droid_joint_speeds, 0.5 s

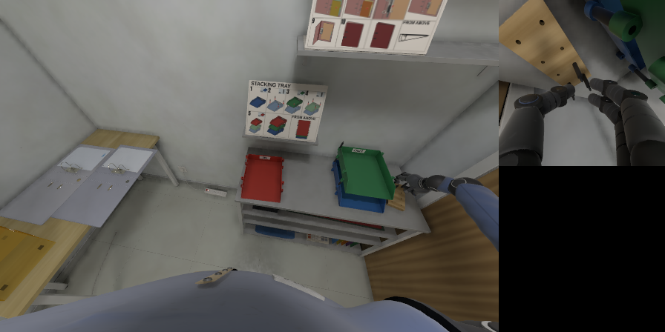R joints 20 59 -24 67 -38 -24 25, 819 -844 111, 54 -20 -82, 74 58 35, 24, tips 0 -24 176, 15 23 178, -15 22 178. Torso joints 927. Base. Camera 131 0 977, 62 10 -78, 15 -99 -1

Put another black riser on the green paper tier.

[0.06, -0.08, -0.05, -0.16, 0.07, 0.05, -0.11, 0.84, 0.000, 0.000, 0.000, 0.000, 0.000, 0.000, 0.000, 0.000, 0.000, 0.000, 0.000, 0.000, 0.000]
